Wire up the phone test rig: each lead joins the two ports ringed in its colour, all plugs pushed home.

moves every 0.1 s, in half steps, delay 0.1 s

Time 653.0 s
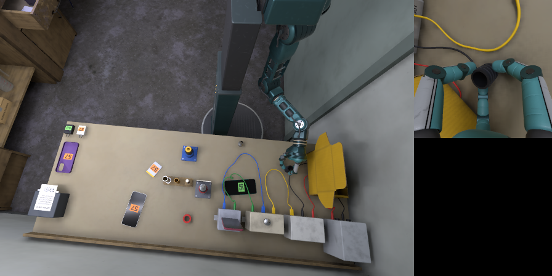C572 R607762293494584445509555583031t500478650i522513651m479512651e581727397

Rm505498498
hold
Rt500503499i491495497m508496497
R500504500t500510495i483490492m516492492
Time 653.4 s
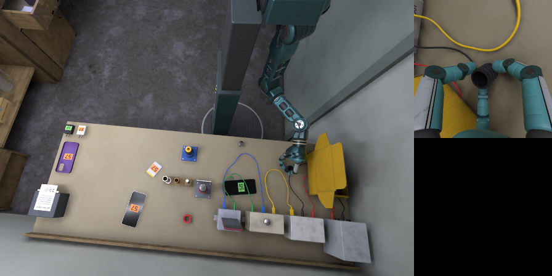C572 R607762293494584446509555583031t500478650i522513651m479512651e581727397

hold
Rt500502499i495497498m505497498
Rt500497501i501501500m499501500
Rt500496501i502501500m498501500
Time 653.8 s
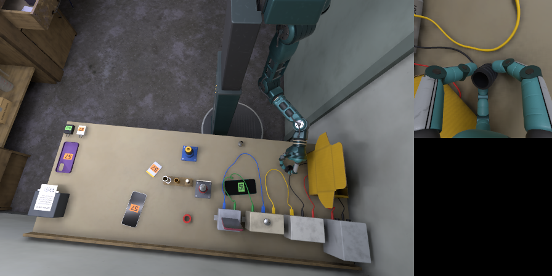C572 R607762293494584445509555583030t500480649i522513651m480512650e581727397

Rt500497501i502501500m498501501
Rt500497500i502501500m498501500
Rt500493501i506503501m495503501
Rt500487501i512507501m490506501
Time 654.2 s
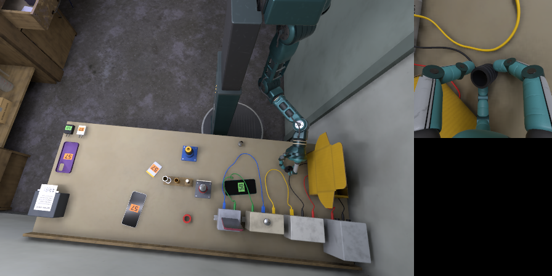C572 R607763293494584446509555583036t500475650i524514651m477513651e581727397

Rt500488501i514508501
Rt500492501i514508501m492504501
Ri512507502m494504501
Ri511506502m494503501
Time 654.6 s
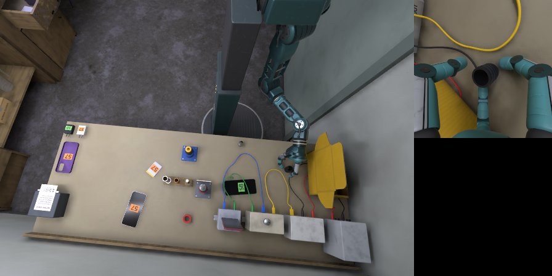C572 R607762292494583445509555583058t500462652i533519651m469518652e581727397

Ri510506502
R498500500m495503501
R498490500
R498472500i508505502
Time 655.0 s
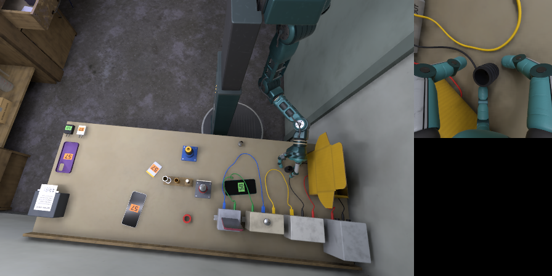C572 R607761293494584445509555583065t500462652i538522652m465520652e581727397

R500456500i501500501m502499500
R500448500i493496500
R498446498t500501501i498499499
R487444484500502500500i495497499m503498500
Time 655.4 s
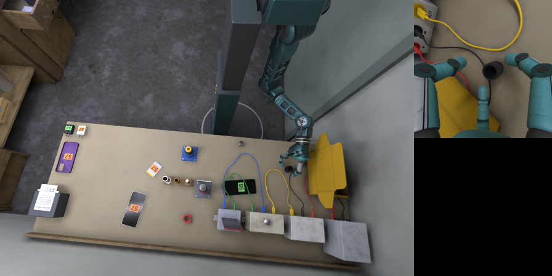C572 R606752293494584446509555583066t500462652i539523653m465520653e581727396

R477444469500504500500t500501500i495497499
R462448447500506500500
R450454430500508500500i496498500
R443456422500512500500t500502500m503498500
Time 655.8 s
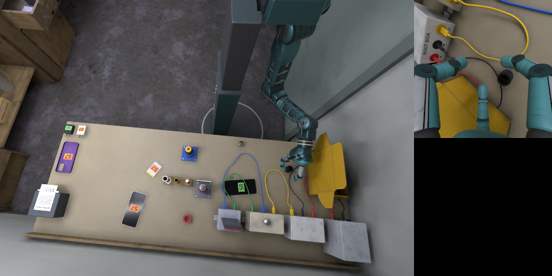C572 R600740284493584446512555583060t500463652i535520652m467519653e584726389

R441458420500514500500t500506499i495497499m507496498
R441458420500514500500t500499500i498499500m499500500
R441460420500514500500t500498500
R441460422500514500500
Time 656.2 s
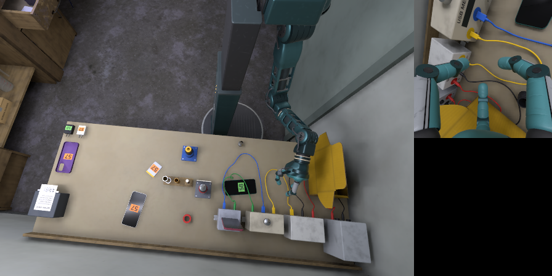C572 R588732267488584447520554582054t500465652i531518652m470517652e586722372

R443460422500512500500
R443460422498512502500
R445462424498512502500
R452468434498508500500
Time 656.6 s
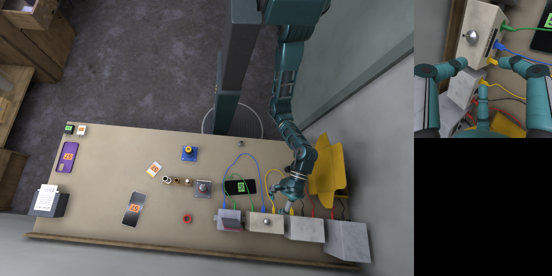C572 R575723249482584449528554579057t500463652i532518652m468519652e584713355

R460476445500506500500
R475490467
R487502484
R496506496498500500500
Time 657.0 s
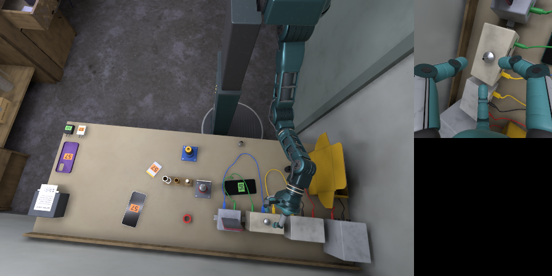C572 R568720239480584450531554579057t500463652i532518652m468519652e582705344

R500502500
hold
hold
R494506490
